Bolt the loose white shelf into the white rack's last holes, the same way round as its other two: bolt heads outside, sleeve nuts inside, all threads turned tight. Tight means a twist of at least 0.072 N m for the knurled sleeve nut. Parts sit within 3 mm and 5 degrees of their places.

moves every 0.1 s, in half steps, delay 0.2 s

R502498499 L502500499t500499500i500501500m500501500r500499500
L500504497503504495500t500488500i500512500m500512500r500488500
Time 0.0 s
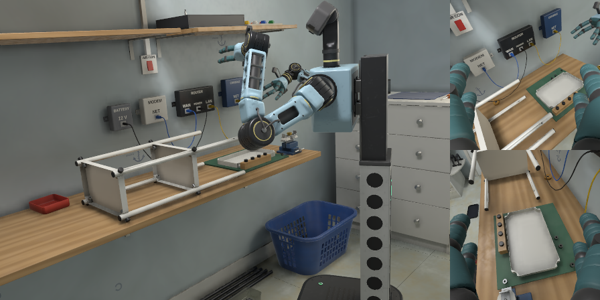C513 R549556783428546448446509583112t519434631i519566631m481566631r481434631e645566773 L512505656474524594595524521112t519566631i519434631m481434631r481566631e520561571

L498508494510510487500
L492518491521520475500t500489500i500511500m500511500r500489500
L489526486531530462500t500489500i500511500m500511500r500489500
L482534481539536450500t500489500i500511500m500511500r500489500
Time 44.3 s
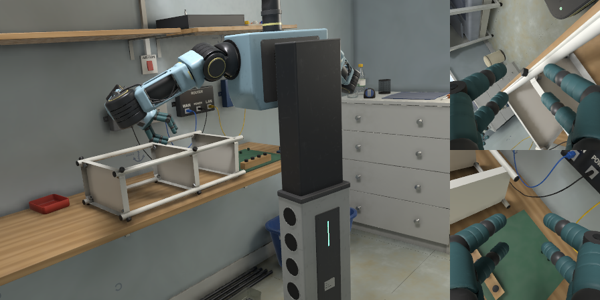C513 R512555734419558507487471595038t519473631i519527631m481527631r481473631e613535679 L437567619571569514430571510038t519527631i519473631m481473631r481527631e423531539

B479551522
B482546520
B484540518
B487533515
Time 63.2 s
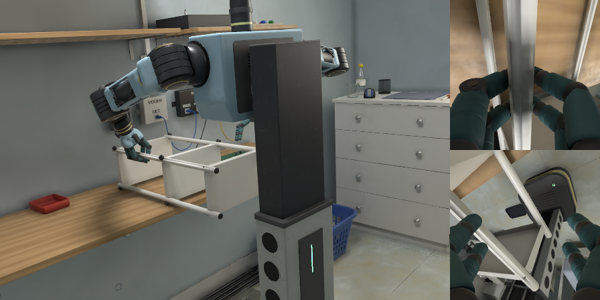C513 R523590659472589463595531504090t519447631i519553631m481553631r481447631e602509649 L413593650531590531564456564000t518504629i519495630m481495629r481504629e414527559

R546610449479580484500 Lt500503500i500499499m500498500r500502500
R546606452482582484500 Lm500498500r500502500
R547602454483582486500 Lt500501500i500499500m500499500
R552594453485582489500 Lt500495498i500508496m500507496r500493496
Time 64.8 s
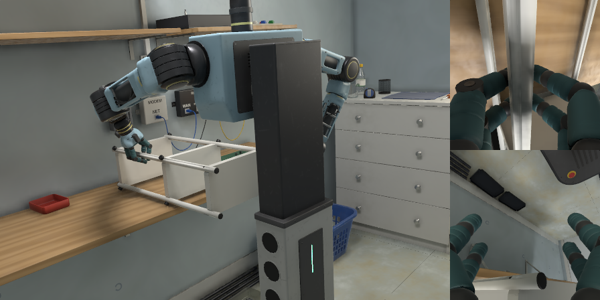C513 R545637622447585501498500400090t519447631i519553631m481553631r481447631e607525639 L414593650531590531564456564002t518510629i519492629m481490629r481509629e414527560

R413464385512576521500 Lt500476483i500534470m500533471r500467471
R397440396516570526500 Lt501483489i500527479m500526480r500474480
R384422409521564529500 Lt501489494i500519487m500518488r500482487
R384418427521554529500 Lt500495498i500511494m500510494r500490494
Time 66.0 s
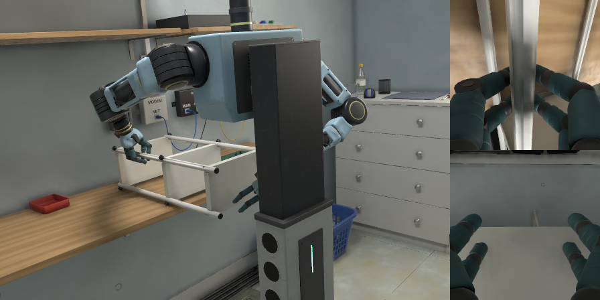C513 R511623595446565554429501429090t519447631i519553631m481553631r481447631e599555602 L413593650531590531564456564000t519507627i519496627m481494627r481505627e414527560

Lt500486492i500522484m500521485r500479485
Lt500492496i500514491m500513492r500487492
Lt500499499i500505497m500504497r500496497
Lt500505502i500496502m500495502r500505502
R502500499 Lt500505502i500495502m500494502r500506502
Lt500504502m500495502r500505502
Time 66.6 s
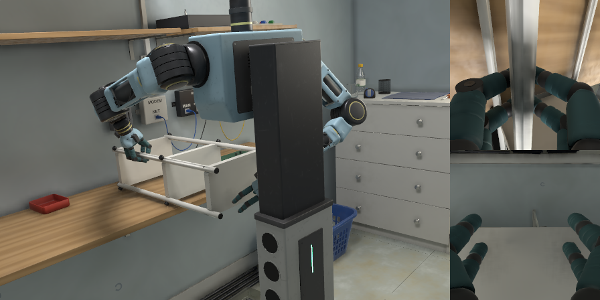C513 R511623595446565554430500429090t519447631i519553631m481553631r481447631e600555602 L413593650531590531564456564000t519507627i519495627m481493627r481506627e414527560

R502502499 Lt500489495i500515491m500515492r500485492
Lt500476486i500532476m500532477r500468477
Lt500472481i500537467m500538468r500462468
Lt500480487i500530477m500529478r500471477
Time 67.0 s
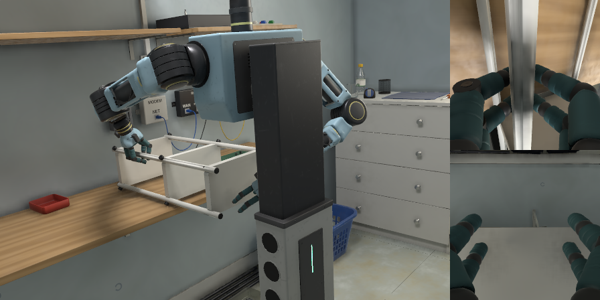C513 R511623595446565554430501429090t519447631i519553631m481553631r481447631e599555602 L413593650531590531564456564000t518506627i519496626m481494626r481505626e414527560

Lt500486492i500523485m500522486r500478485
Lt500492496i500514492m500514493r500486492
Lt500498500i500506498m500505498r500495498
Lt500504502i500496502m500495502r500505502
Lt500505502i500495502m500495502r500506502
hold
Lt500491495i500514492m500513493r500487493
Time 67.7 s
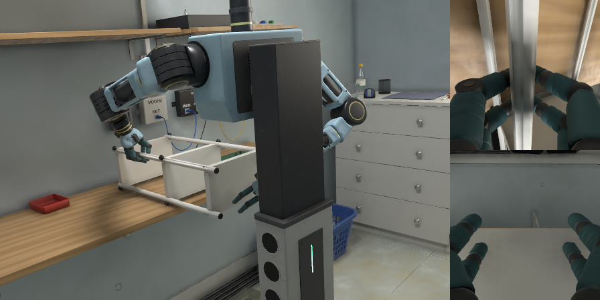C513 R511623595446565554430500429090t519447631i519553631m481553631r481447631e599555602 L413593650531590531564456564001t518510629i519492628m481490628r481509628e414527560

Lt500477487i500531478m500531479r500469479
R502498499 Lt500471481i500538467m500538468r500462468
Lt500479487i500530476m500530477r500470477
Lt500485492i500523484m500523485r500477485
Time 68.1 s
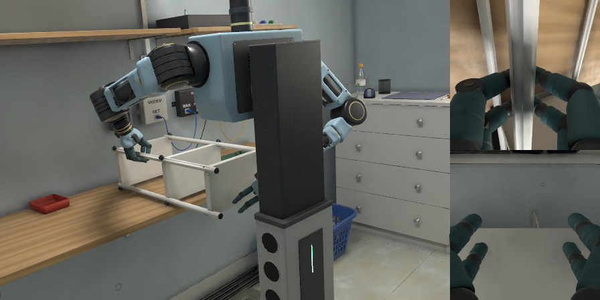C513 R511623595446565554430501429090t519447631i519553631m481553631r481447631e599555602 L413593650531590531564456564000t518505627i519496626m481495626r481504626e414527560

Lt500491495i500516490m500514491r500485491
Lt500497499i500507497m500506497r500494497
Lt500504502i500497502m500496502r500504502
Lt500505503i500495503m500495503r500506503
Lt500504502i500496502r500505502
Lt500500501i500499501m500498501r500501501
Lt500498500i500502500m500501500r500498500
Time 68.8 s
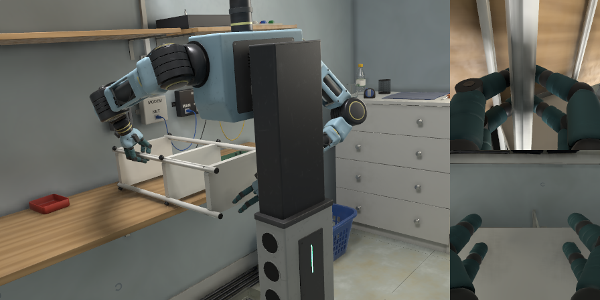C513 R511623595446565554430501429090t519447631i519553631m481553631r481447631e600555602 L413593650531590531564456564002t518511630i519492629m481490629r481509629e414527560

Lt500484493i500521489m500521489r500479489
Lt500474483i500535473m500535474r500465474
Lt500472480i500537466m500537467r500463467
Lt500479486i500530475m500530477r500471477
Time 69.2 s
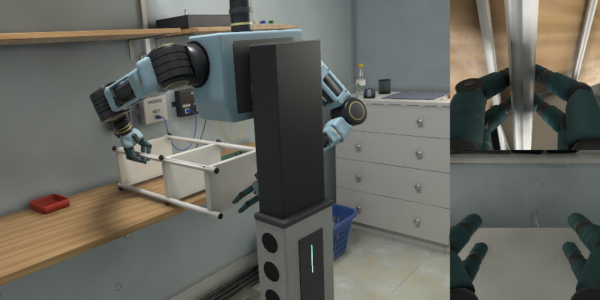C513 R511623595446565554430501429090t519447631i519553631m481553631r481447631e600555602 L413593650531590531564456564000t518506628i519496628m481494627r481504627e414527560

R502500499 Lt500486491i500523483m500522484r500478484
Lt500492495i500515490m500514491r500486491
Lt500498498i500506496m500505497r500495497
Lt500504502i500496502m500496502r500505502
Lt500504502i500496502m500496502r500505502
hold
Lt500494497i500509495m500509496r500491496
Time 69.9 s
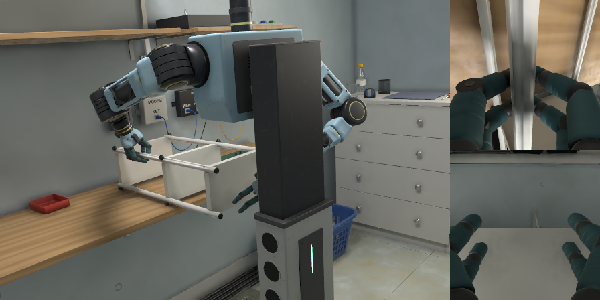C513 R511623595446565554430501429090t519447631i519553631m481553631r481447631e600555602 L413593650531590531564456564000t518509629i519494628m481492628r481507628e414527560

Lt500480489i500527482m500527482r500473482
Lt500471480i500538466m500538467r500462467
Lt500476484i500533472m500533472r500467472
Lt500483489i500526480m500525481r500475481
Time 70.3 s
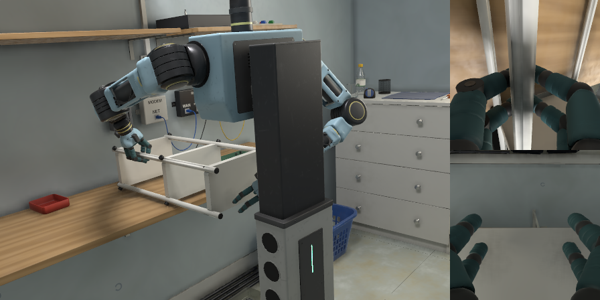C513 R511623595446565554430501429090t519447631i519553631m481553631r481447631e600555602 L413593650531590531564456564000t518506628i519496627m481494627r481505627e414527560

Lt500489494i500518488m500518489r500483489
Lt500495498i500510495m500509495r500491495
Lt500501501i500501500m500499500r500501500
Lt500505502i500495502m500495502r500505502
Lm500495502r500505502
Li500497501
Lt500498500i500502500m500502500r500498500
Lt500484492i500522487m500522488r500478488
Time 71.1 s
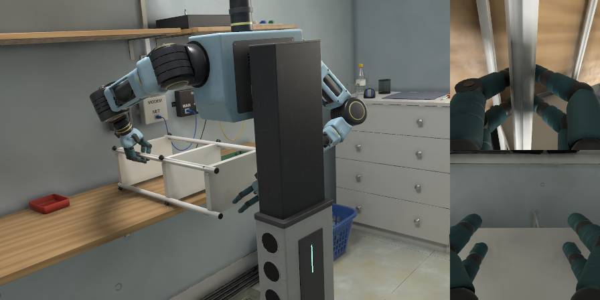C513 R511623595446565554430500429090t519447631i519553631m481553631r481447631e600555602 L413593650531590531564456564002t518510630i519492629m481490629r481509629e414527560

Lt500473483i500536472m500536473r500464473
Lt500473480i500536466m500536467r500464467
Lt500476482i500535468m500534469r500466469
R498500501 Lt500481487i500528476m500528477r500472477
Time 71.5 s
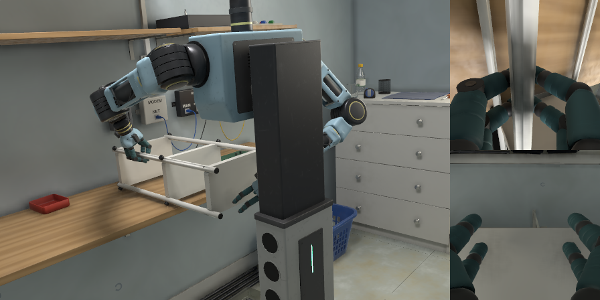C513 R511623595446565554430501429090t519447631i519553631m481553631r481447631e600555602 L413593650531590531564456564000t518505627i519496627m481495627r481504627e414527560

R495500504 Lt500487492i500521484m500521485r500480485
R492500509 Lt500493496i500513491m500512492r500488492
R487500513 Lt500499499i500504497m500504497r500497497
R484500515 Lt500505502i500495502m500494502r500506502
R484500515
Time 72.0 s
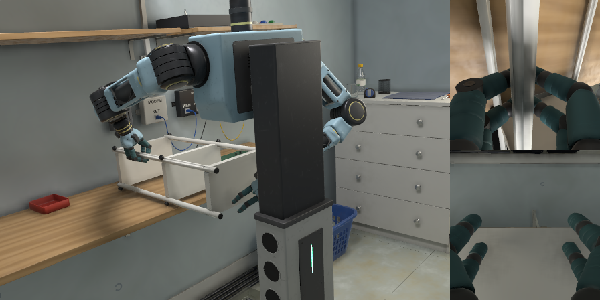C513 R510623596446565554430500429090t519447631i519553631m481553631r481447631e599556602 L413593650531590531564456564000t518507627i519495627m481494627r481505627e414527560

R485498513 Li500496502
R489498509 Lt500488494i500517490m500517490r500483490
R492498506 Lt500476485i500533475m500533475r500466475
R494500505 Lt500473481i500536467m500536468r500464468
